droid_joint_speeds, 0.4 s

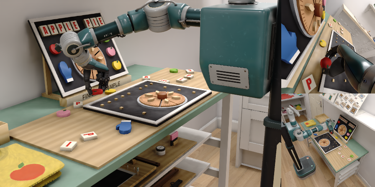R joints 94 1 -115 52 -93 105 -35, 625 -49 61, -1 -4 -100, -12 -99 4, 40, tips 15 17 124, 24 72 125, 6 73 125, -10 41 58, -21 40 53. Torso joints 628. Base. Camera -315 965 480, 56 -77 -30, -81 -58 -2

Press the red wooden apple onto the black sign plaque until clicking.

[-0.13, -0.10, 0.17, -0.42, 0.42, 0.37, 0.86, 0.73, 0.000, 0.000, 0.000, 0.000, 0.000, 0.000, 0.000, 0.000, 0.000, 0.000, 0.002, -0.004, -0.001, 0.002, -0.003, -0.001, 0.000, 0.000, 0.000]
